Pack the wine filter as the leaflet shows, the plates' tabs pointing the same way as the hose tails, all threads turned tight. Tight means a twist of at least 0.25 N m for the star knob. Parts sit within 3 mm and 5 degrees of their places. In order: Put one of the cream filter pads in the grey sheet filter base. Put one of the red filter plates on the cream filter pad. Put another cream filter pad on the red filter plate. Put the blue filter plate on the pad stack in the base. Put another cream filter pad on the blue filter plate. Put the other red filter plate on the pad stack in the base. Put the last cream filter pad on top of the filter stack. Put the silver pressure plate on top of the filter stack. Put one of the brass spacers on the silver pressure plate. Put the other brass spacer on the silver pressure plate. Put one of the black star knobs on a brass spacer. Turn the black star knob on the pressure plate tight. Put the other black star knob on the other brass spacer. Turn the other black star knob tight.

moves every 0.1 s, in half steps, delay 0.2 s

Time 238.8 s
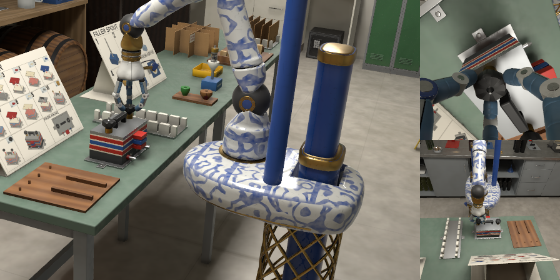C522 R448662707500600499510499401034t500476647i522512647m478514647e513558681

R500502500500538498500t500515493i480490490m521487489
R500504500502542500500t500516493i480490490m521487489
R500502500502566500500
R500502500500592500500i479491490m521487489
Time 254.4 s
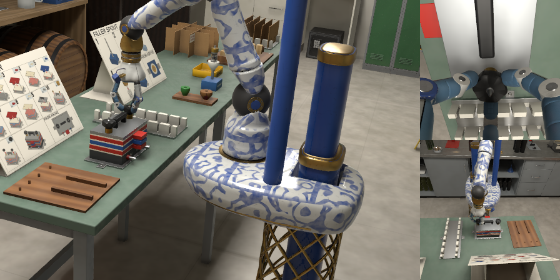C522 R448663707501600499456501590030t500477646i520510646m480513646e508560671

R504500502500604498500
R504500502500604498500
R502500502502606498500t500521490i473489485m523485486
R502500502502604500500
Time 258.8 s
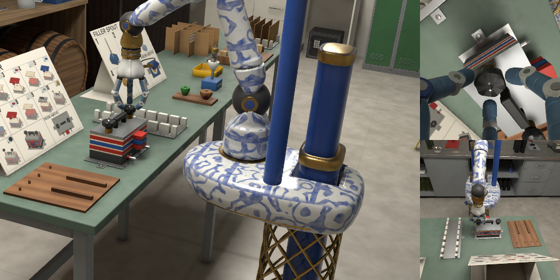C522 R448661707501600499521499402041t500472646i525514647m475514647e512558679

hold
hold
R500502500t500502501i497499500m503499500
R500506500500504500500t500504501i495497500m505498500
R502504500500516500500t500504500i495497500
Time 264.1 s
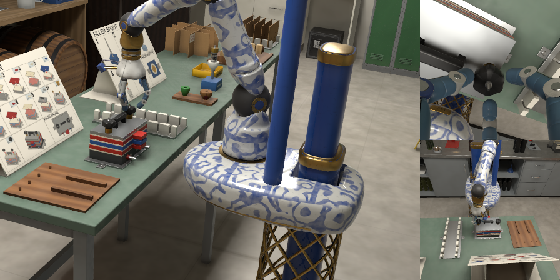C522 R448661707501600500523500597041t500471647i525514647m476514647e507560667

R500500500498406500500
R500504500498442500500
R500510500
R500508500
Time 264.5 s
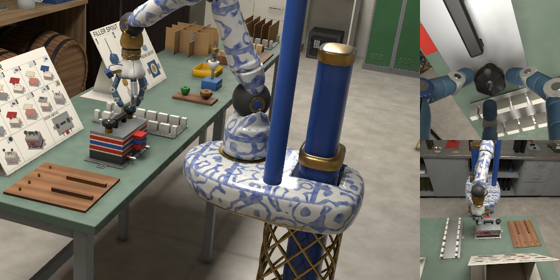C522 R448661707501600499460501592041t500471647i525514647m476514647e508560670

hold
hold
hold
R500504500t500504500i497498500m503499500
R502506500500502500500t500506500i495497500m505497500
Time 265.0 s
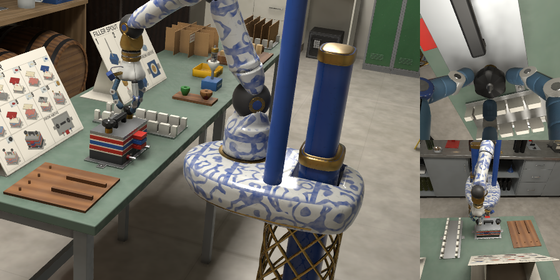C522 R448662707501600499459501591041t500471647i525514647m476514647e508560670

R500504500500516500500t500506500i495497500
R500502500500532500500t500500499i499500500m505497500
R500502500500538500500t500503499i497499499m501499499
R500502500502538500500t500511496i487493495m511494495
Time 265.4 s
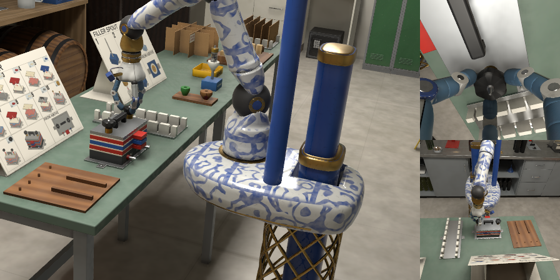C522 R448663707501600499467502595034t500475648i523513647m479512647e507560669

R500502500502538500500t500518493i479489490m518489490
R500502500500542500500t500518493i479489489m518487490
R500502502500564500500t500519491i476489487m519485488
R500502502502588500500t500521490i473488485m521483486e486508478
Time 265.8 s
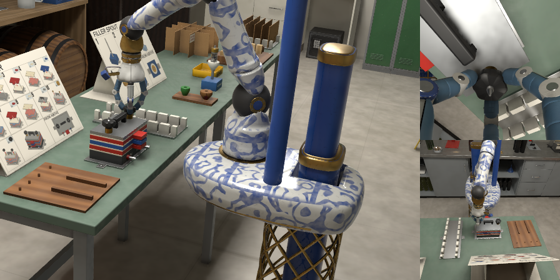C522 R449663707501600499497501600031t500476647i522511647m482513646e506561668

R500502502502598500500t500523489i471487483m523482484
R500502502502600500500m522482485
R500500504502600500500i470488483m522481485
R500500504502596498500i470489483m521480485
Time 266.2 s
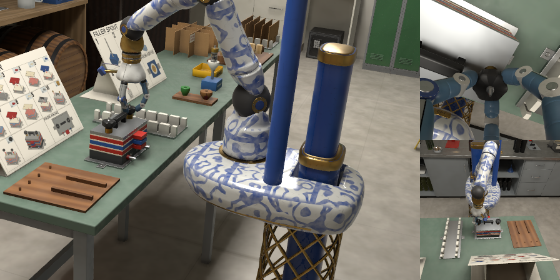C522 R449664707500600499559501581030t500476647i523510646m483513646e504562663

R500500504502574498500
R500500506502548500500i469491483m520479485
R500500506502536500500
R500500506500536500500
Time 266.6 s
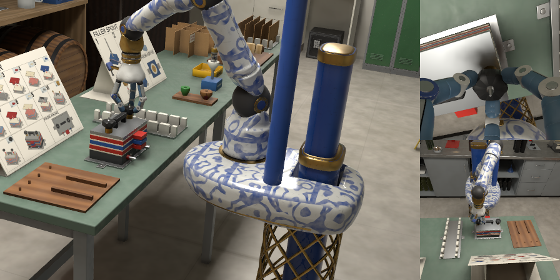C522 R448664706501600499594500533031t500476647i523509646m483514646e502564659

R500500502500488500500
Ri468492483m519477485
hold
hold
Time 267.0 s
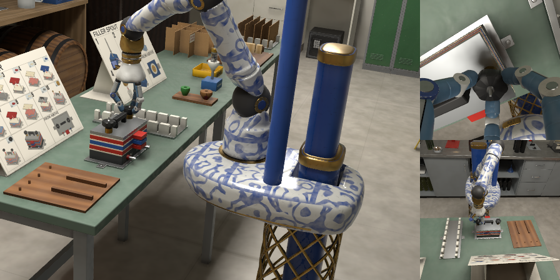C522 R448664706500600499596500529030t500476647i521511646m482512646e502564659

hold
R502500500500538500500
R502500500500576500500
R502500502500588498500
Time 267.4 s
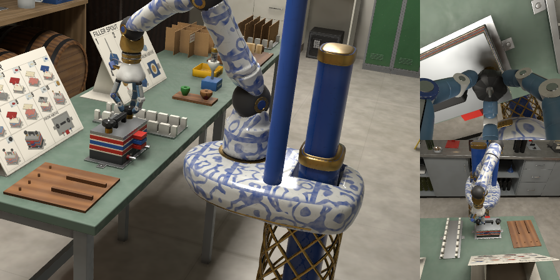C522 R448664707500600499597500526030t500476647i521511646m481512646e502564658

R502500502502582498500
R502500502502552498500
R502500502500522500500i468493483m519476484
R502500502500490500500
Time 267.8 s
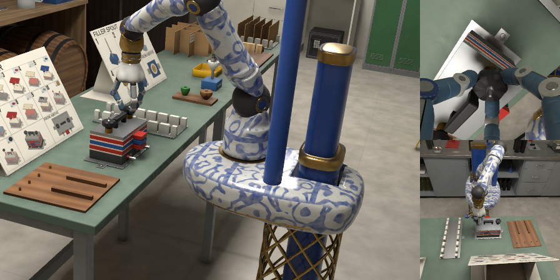C522 R448664706500600499595499469031t500476647i523509646m483514646e498567653

Rt501523489i467495483m517474484
hold
R502500500500502500500
hold
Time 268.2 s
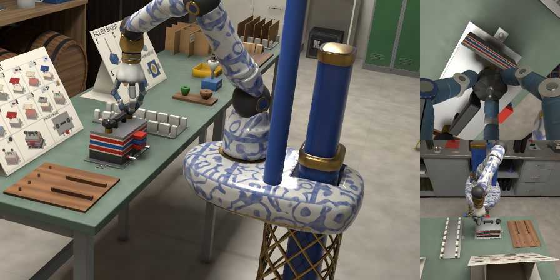C522 R448664706500600499596500473031t500476647i522511646m482513646e499566653

R502498500t500512495i484494493m512489493
Rt500501500i500500501m501500500
R500494500t500499500i501501500m499500500
R500490502t500499500m498500500
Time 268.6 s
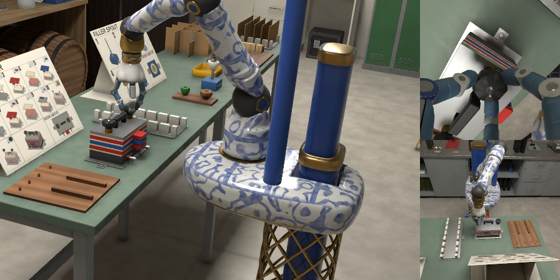C522 R448664706500600499596500473031t500476647i522510647m482513646e499566654

R500476502t500499499i500502499m498500499
R500454500t500498499i502502499m498500499
R508440504t500495500i504503500m494502500
R520432516t500496500i503503500
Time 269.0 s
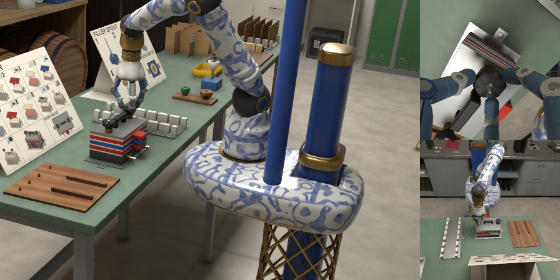C522 R448659707500600499596500472036t500474647i524512647m480514646e502565654

R540440534
R564458552m498500500
R578472563
R580474565
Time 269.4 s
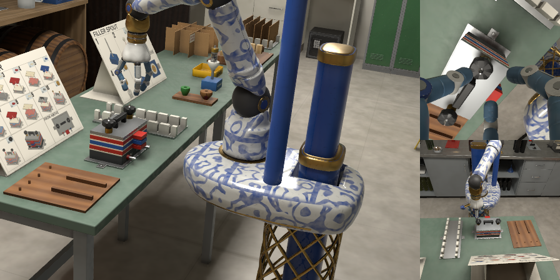C522 R455646712499600499596500472045t500469646i527515646m474516646e512559658

R576476561
R570478557
R558482546
R538488530
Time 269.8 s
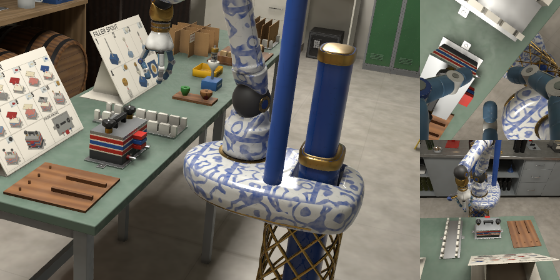C522 R472640726499600498596501471045t500469646i527515646m474515646e521556666

R520494516
R508498506500500498500
hold
hold
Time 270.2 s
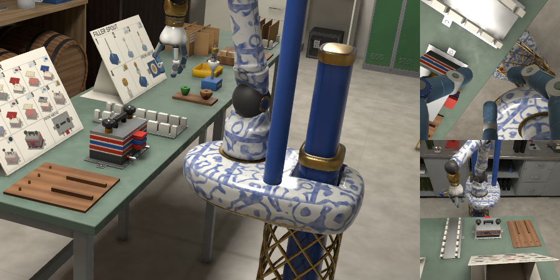C522 R479638732500600499596500471045t500469646i527515646m474515646e523555668

hold
hold
hold
hold
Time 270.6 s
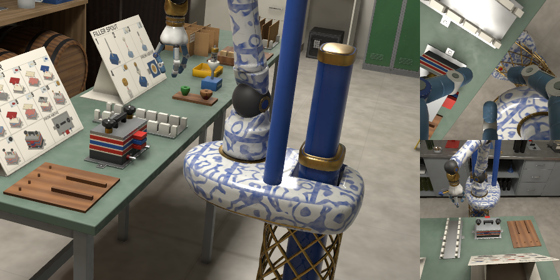C522 R479638732500600499596499471045t500469646i527515646m474515646e523555668

hold
hold
hold
hold
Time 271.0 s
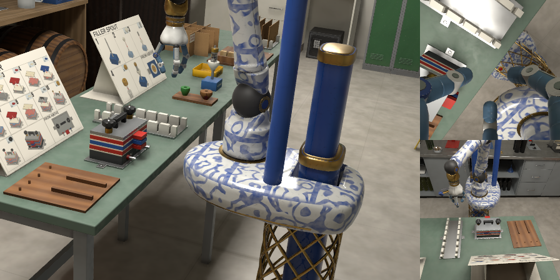C522 R479638732500600499596499471045t500469646i527515646m474515646e523555668

done
